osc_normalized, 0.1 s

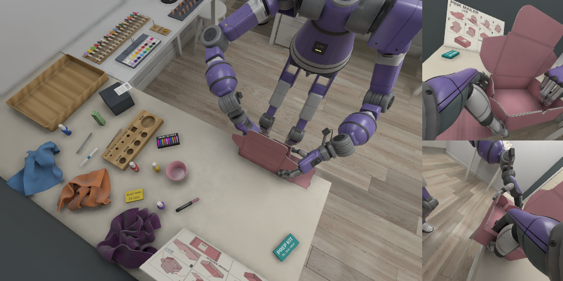R 455 -100 813, 1 -3 -100, 4 100 -3, 3, tips 16 39 122, 23 57 124, 9 57 122, -11 44 57. L 472 82 809, 1 -77 -64, -100 0 -2, 96, tips 16 11 123, 22 -117 118, 4 -111 123, -11 -109 121. Base. Camera 958 24 1700, -41 -26 -88, -51 86 -2

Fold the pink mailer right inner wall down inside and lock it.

[-0.004, 0.005, -0.013, 0.000, 0.000, 0.000, 1.00, -0.006, -0.032, 0.031, 0.006, 0.018, 0.012, 0.001, 0.015, 0.012, 0.000, 0.000, 0.000, 0.000, 0.000, 0.000, 0.000, 0.000, 0.000, -0.99, -0.006, 0.044, 0.000, 0.000, -0.025, -0.006, 0.003, -0.017, 0.000, 0.000, 0.000, 0.000, 0.000, 0.000, 0.000]
